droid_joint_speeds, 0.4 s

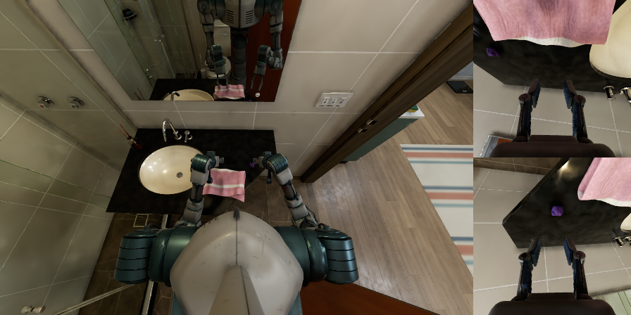R joints 13 15 -22 129 16 -101 24, 443 -128 1004, 51 18 -84, -17 98 11, 43. L joints 9 -1 -17 128 2 -104 12, 445 105 1006, 51 -17 -84, 15 98 -11, 43. Torso joints 487. Base. Head 0 62. Camera 52 -2 1771, 47 0 -88, 0 -100 0

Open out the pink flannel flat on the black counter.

[0.06, -0.02, -0.29, 0.01, 0.12, -0.40, -0.15, 0.51, -0.03, 0.29, 0.01, 0.12, 0.40, -0.42, -0.30, 0.49, 0.000, 0.000, 0.000, 0.000, 0.00, 0.00]
